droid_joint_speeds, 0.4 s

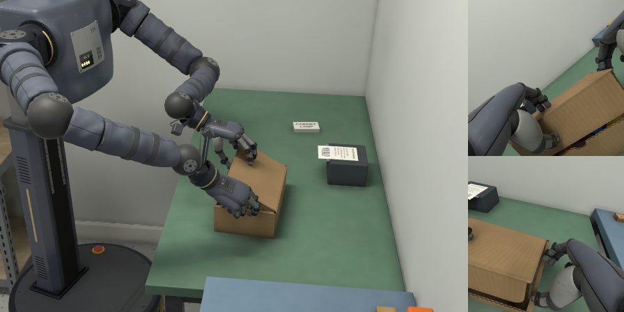R joints 88 42 -116 83 87 -22 47, 629 -153 892, -10 42 -90, 99 13 -4, 55, tips 14 12 125, 24 82 125, 6 82 125, -10 41 66, -21 39 59. L joints 55 12 -78 99 -4 -95 84, 575 -10 930, 38 7 -92, -91 -17 -39, 46, tips 15 -16 124, 23 -77 126, 6 -77 126, -10 -40 66, -22 -39 60. Torso joints 722. Base. Camera 1111 -1336 1785, -33 80 -50, 92 39 2

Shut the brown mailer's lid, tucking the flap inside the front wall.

[-0.01, 0.00, 0.00, -0.01, 0.00, 0.00, 0.00, 0.46, 0.000, 0.000, 0.000, -0.002, 0.002, 0.002, 0.000, 0.000, 0.000, 0.000, 0.000, 0.000, 0.000, 0.000, 0.000, -0.05, 0.01, -0.17, 0.01, -0.22, 0.01, 0.16, 0.66, 0.000, 0.000, 0.000, 0.000, -0.001, -0.002, 0.000, 0.000, 0.000, 0.000, 0.000, 0.000, 0.000, 0.000, 0.000, 0.002, 0.000, 0.000, 0.000]
